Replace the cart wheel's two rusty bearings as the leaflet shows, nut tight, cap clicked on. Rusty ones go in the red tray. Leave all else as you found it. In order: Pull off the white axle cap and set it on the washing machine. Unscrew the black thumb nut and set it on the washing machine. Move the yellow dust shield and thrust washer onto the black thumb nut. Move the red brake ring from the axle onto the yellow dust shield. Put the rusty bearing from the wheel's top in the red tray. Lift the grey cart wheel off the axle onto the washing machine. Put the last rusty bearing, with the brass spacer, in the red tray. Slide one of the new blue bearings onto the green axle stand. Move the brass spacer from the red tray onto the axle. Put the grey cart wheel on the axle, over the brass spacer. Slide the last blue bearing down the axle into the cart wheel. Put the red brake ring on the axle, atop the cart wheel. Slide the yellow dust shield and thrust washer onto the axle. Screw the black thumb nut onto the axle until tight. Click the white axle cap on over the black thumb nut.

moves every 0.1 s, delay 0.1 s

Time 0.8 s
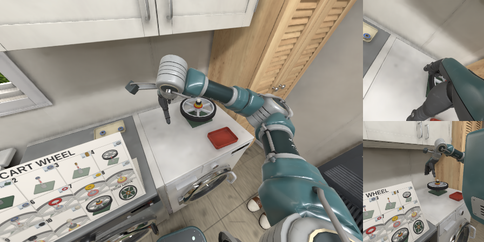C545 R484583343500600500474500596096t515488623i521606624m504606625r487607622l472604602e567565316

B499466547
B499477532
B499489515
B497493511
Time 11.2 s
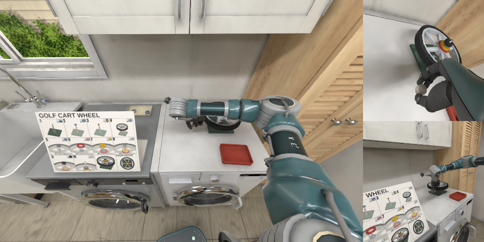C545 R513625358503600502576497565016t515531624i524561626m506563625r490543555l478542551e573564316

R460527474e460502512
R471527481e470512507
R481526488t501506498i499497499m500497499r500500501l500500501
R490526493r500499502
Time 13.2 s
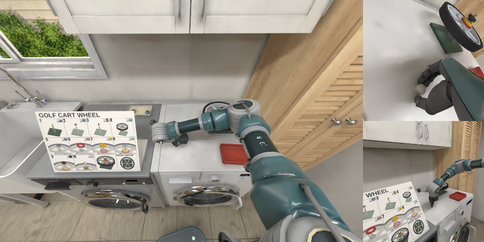C545 R497647347502600501576497565029t515525624i523568625m506569625r490541559l478540553e553571321

R505462502500502500500t500497500r500498503l501499505e510477501
R513460506500505499500r500500502e510466501
R526462515500512499500r500500502
R539467523500519500500r500500502l500500502
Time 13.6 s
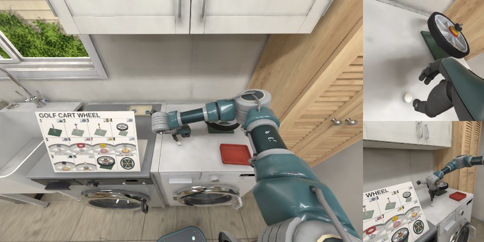C545 R500632350503600502579497561040t515519624i524574625m506574625r490539563l479539558e556563322

R547472528500523500500r500500502
R550474529500523500500
R550475529500523499500r500501501e515466493
R550475529500523499500r500501501e508461494
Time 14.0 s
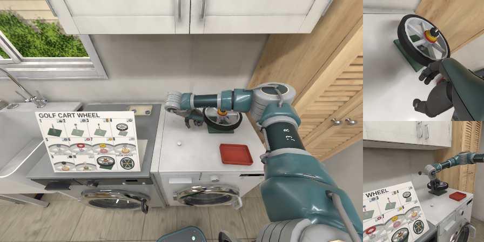C545 R519621361503600500594498534040t515519624i524574625m506574625r490539565l479539559e566556319

R549472530501523499500e507470494
R550475529501523500500e509489495
R551474530501523500500
R550475529500523500500
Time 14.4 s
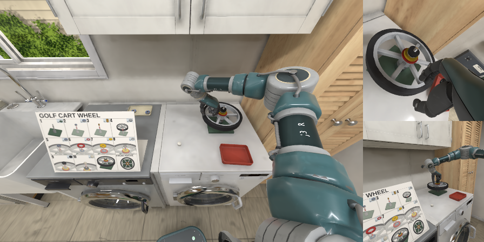C545 R540611374503600500600497502040t515519624i524574625m506574625r490540566l479539560e570544316

R547476528501522499500
R542481525501520499500
R532494519501515499500
R522509512501510499500
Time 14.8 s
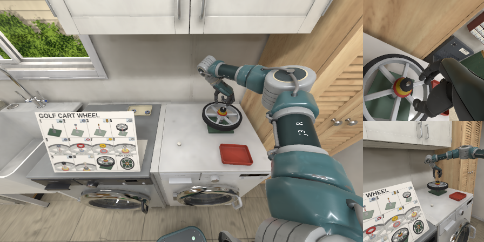C545 R559603385502600499596498473040t515519624i524574625m506574625r490540566l479539560e568543317

R511522505
R503527501
R500527498500500500500
R499522498
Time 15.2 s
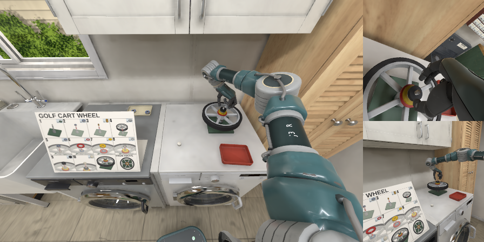C545 R563612387503600499594497467040t515519624i524574625m506574625r490540566l479539560e565548318

R499513498
hold
hold
hold
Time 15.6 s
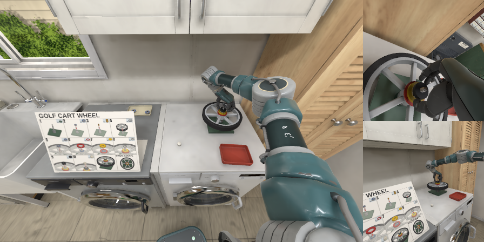C545 R563617387503600499594497467040t515519624i524574625m506574625r490540566l479539560e564552319

Rt500503501i500497500m500496500
R498500498t500504501i500495500m500495500
R498500498500499500500t500504500i500495500m500495500
Rt500505500i500495500m500495500
Rt500505500i500497500m500499500
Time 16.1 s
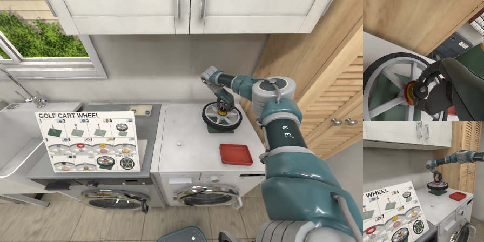C545 R563617387503600499594497467032t515523625i524570625m506570626r490540566l479539560e564552319

R499499498500499500500t501505499m500497499
R499499498500495500500t501515496i499493498m500492497r500500498l500501498
R500499498500489500500t502525492i498487496m500487495r500500497l501500497
R500499498500476500500t502527490i498486495m499486494l501500497
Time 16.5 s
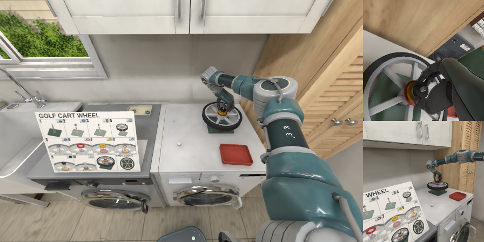C545 R563617387503600499596497472028t515525624i524568625m506568625r490540565l479539558e565551319

R500498498500463500500t502528490i498485495m499485494r500500497l501500497
R501498498500456500500t499527491i499486496m500486495r500500497
R501498499500455500500t495527491r500500497l500500498
R500498500500454500500t490527490i499486496m501490496r500500497l500500498
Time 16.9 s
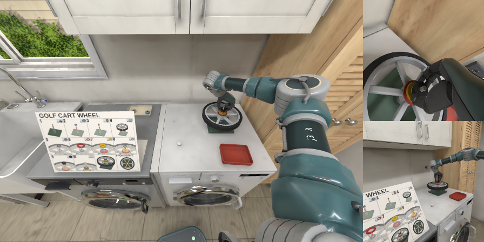C545 R563617387503600500598497521024t525526624i523567625m505564624r490540561l479539555e577548313

R499498500500457500500e533495477
R499498499500471500500t488527490r500501498l500501498
hold
hold
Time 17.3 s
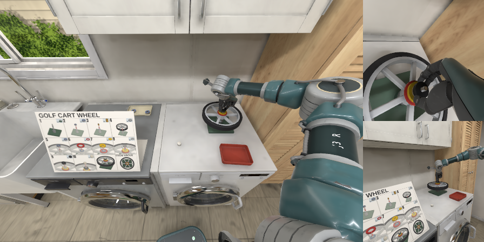C545 R563616387502600501576497565025t515526624i524566625m506568625r491541558l479540553e589545305

Rt499527491i498489497m500485495r499501499l500501499
Rt500520494i498492498m500488496
R500500496t500507499i499497500m500496499r500500499
R497502495t500499500i500501500m499500500r501499501l500499501
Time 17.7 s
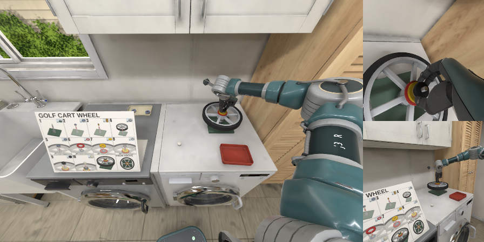C545 R563616387502600501576497565026t514526624i524566625m506568626r490541557l478541552e590545304

R489502500t500499500m500501500
R480502504t500498499i500501499m500501499
R472502500t500497499i500501499m500500499
R469500491t500493500i500505500m500500499r500500501l501500501
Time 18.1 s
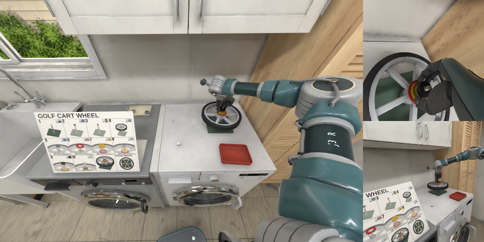C545 R558617389503600501576497565033t514525624i525568625m506577626r491540558l478540553e587545307

R477501479i499506500m501496498r499499502l501499504
R488501471t501495501i499505501m500489498r499501504
R505501468m497485497r499500504l500499503
R517500472t501500500m497490498r500500504l500500502
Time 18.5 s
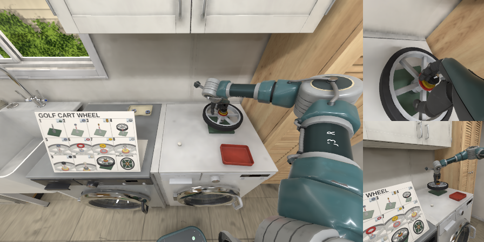C545 R551616381503600502575497566043t514518624i524575625m509578625r490540561l479539556e587544306

R526501483m498497499r500499503l500500502
R526502495m499500501r500500502
R524500508i500504500m500502501r500500502l500500502
R518500518i500508500m501503501
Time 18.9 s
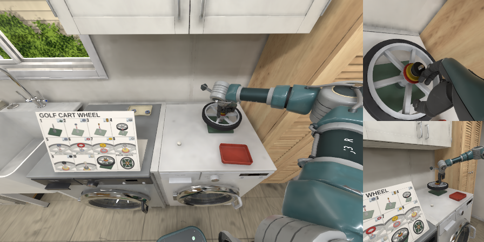C545 R560617377502600502576497565037t515519624i523569625m506572624r490540565l479539558e594546302

R505500525i501511501
R492500526i502510501e480496516
R480498522e477497518
R476497516i502500500e478498516
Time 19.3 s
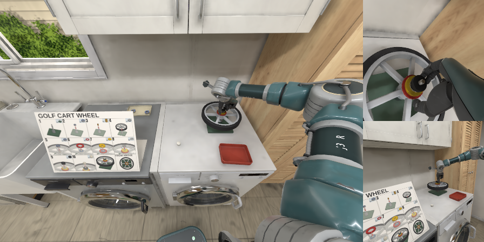C545 R561617385502600501576498565044t515519624i524580625m507575625r490540566l479539560e591545304

R474498503i500497500
R474499492i499496500
R481499480m499491499
R491500472500500500500m498487498
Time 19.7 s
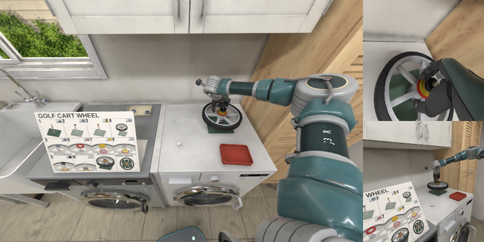C545 R552617386503600501576497565047t515519624i524577626m509585626r490540566l479539560e584544308

R506500469i500499500m497486498
R517500473
R525501483
R526501495m500502501
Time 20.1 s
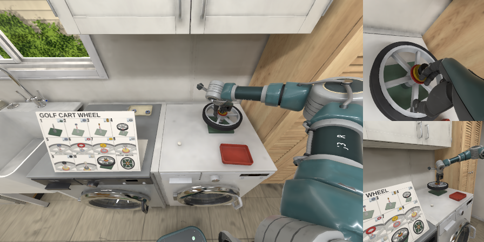C545 R555616377503600502575497566038t515518624i524573625m506570624r490540566l479539560e591545304

R524501507i500504500m500505501
R518500518i501508501
R505500524i502511501
R491499526i502510501
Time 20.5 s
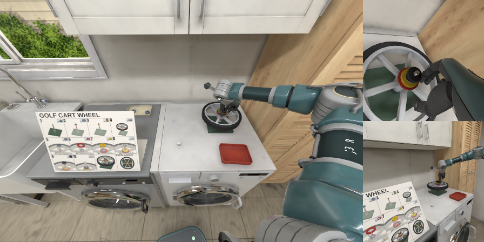C545 R563616381503600501576497565039t515519624i523572625m506574625r490540566l479539560e594546302

R480498523m500501500
R476498516
R475498503i500497500e482495512
R474498491i500496500m501495499e489496507
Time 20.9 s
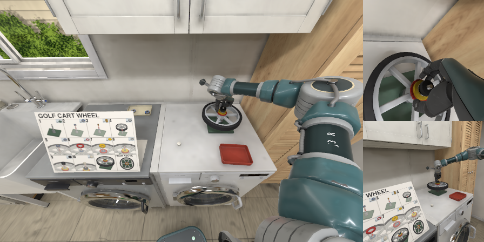C545 R557616388503600501576497565047t515519624i524580626m506581626r490540566l479539560e587546307

R480499480m501490499
R491500472m499485498
R506500469m497484498
R517500473m498492498
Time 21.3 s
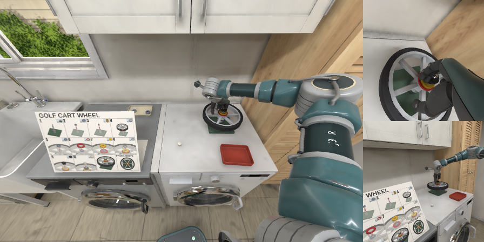C545 R551616381503600502575497566041t515518624i524576626m508573625r490540566l479539560e587544306

R524501484m498498500
R525501495i499500500m499502500
R524500507m500505501
R519500518i500508501
